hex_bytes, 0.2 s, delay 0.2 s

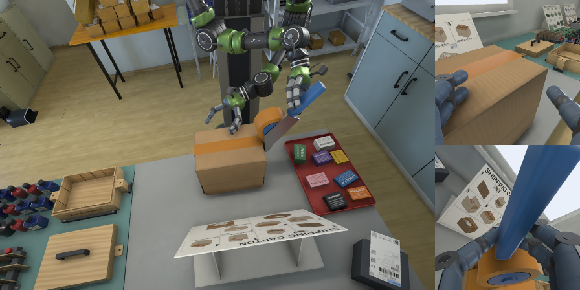R 196 495 507, -26 23 -94, -54 -84 -5, 17, tips 0 -17 144, 12 20 148, -12 14 146. L -58 620 572, -54 24 -81, -81 11 58, 98, tips 0 59 145, 12 -56 147, -12 -57 147. Base. Camera 1611, -8 79 61, 99 11 0

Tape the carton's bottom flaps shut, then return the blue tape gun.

91E84177B85D7ED8D9FDA80080080080080080080080080086F80A7CD81180B82C2F78008008008008008008007F3801800800800
